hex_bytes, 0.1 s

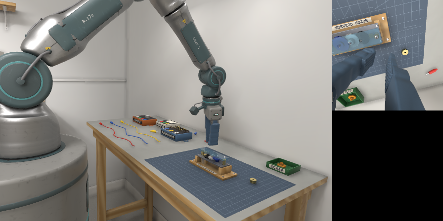R 181 256 849, 8 98 17, -9 -16 98, 26. Base. Camera 344, 1 17 98, 100 -4 0

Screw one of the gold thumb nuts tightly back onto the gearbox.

7E18A285D7C88B0568B6D800800800
